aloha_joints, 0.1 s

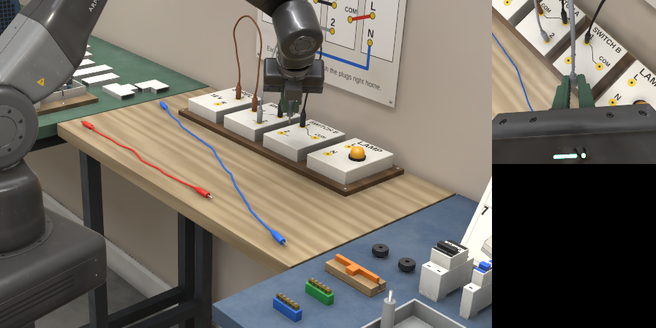R joints 11 48 73 40 42 -76, 688 -81 926, 44 34 -83, 62 -79 0, 11. Torso joints 474. Base. Camera -528 -939 1473, 71 57 -41, 63 -77 3
[0.200, 0.845, 1.274, 0.692, 0.731, -1.324, 0.10, 0.474, 0.000, 0.000, 0.000]

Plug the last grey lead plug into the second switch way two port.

[0.221, 0.870, 1.309, 1.044, 0.648, -1.603, 0.00, 0.474, 0.000, 0.000, 0.000]
